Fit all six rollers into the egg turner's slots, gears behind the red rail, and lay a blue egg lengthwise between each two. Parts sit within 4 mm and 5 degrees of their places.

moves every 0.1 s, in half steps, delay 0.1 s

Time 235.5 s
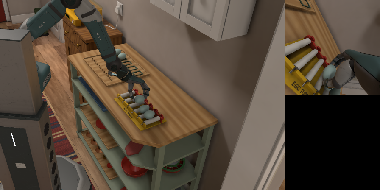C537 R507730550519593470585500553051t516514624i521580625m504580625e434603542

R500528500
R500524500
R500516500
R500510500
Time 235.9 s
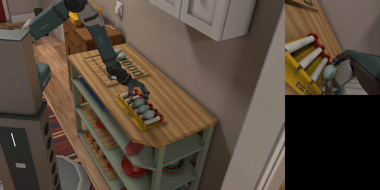C537 R507735550519593470585500553051t516514624i521580625m504580625e436606543

R500506500
hold
hold
hold
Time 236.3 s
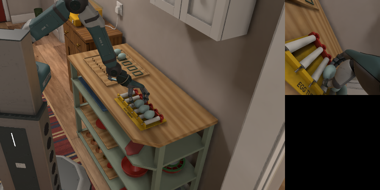C537 R507736550519593470585500553051t516514624i521580625m504580625e437607543

R500504500t500504500i500497500m500499500
R500506500t500499500i500499500m500499500
Rt500498500i500502500m500502500
R500502498t500496500i500504500m500505500
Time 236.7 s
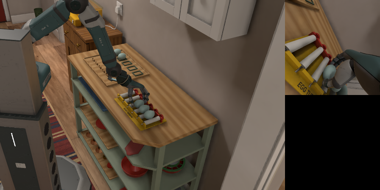C537 R507736550519593470585500553053t516512624i521581625m504580625e437607543

R500488498t500490500i500511500m500511500
R499468504t500478499i500521499m500522500
R493442529504500501500t500481499i500516500m500518500
R487428557508498503500i500508500
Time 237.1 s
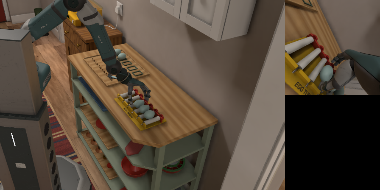C537 R506729552519594471585499553091t516494624i521600625m504600625e432602543

R478442590512496504500i500503500
R472468613516496504500
R473486625517496507500
R472496629517494507500
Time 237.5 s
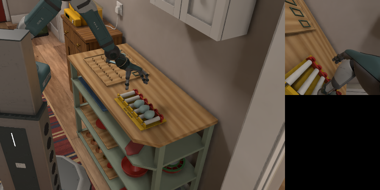C537 R501720574516597482583496555096t516490624i521603625m504603625e425596551

R469500633517496507500t499500500
R469502633517496509500
R469504633517496509500
R469502633517496509500
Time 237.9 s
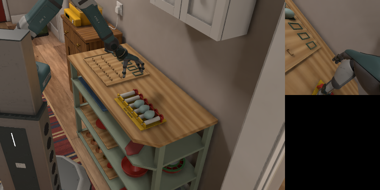C537 R494719606510599496581494558096t515490623i521603625m504603625e422598562

R467502633517498511500
R467502633517498511500
R469502633515500510500
R470502631514500512500
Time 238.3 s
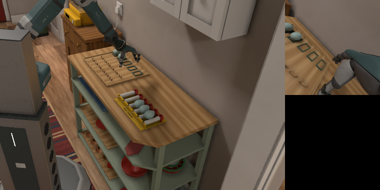C537 R488719634502600507581494558096t515490623i521603625m504603625e421603573

R470504631514500512500
R470504631514502512500
R470504627512502512500
R471506625512502512500
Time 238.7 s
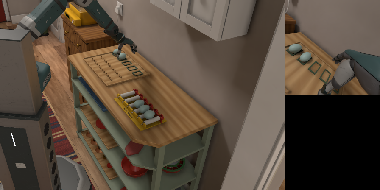C537 R482720662492598516583497556096t515490623i521603625m504603625e419611585

R472514617512504512500
R474522603510504512500
R483534574507504507500
R489540543505502505500
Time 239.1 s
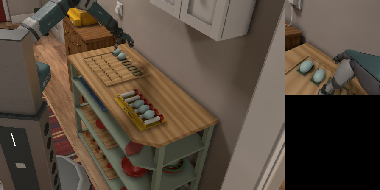C537 R477724681486597521584500554096t515490623i521603625m504603625e418623595

R495534519
R499520506
R500510500
hold
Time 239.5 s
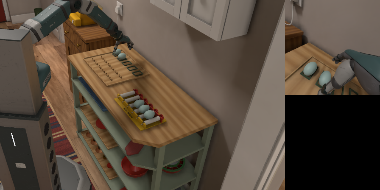C537 R476729684485596523584500554096t515490623i521603625m504603625e419627597

hold
hold
R500524500t500508501i500494500m501494500
R500546500t500515501i500487500m501488500
R500552500t500514501i500488500m500488500
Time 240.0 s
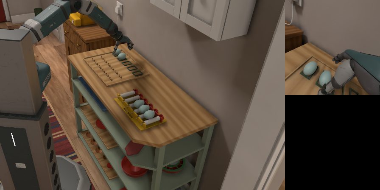C537 R476732683485596523584500554090t515494624i521599626m504600625e420630598

R500544500t500511500i500489500m500488500
R500532498t500511500i500488500m500488500
R500518500t500502500i500498500m500499500
Rt500506500i500497500m500499500
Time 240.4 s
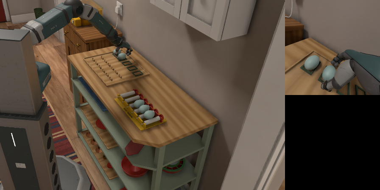C537 R476740683485596523584500554059t515510625i521583626m504584625e421635600

Rt500503500i500497500m500496500
Rt500503500m500495500
Rt500502500m500495500
Rt500503500m500501500
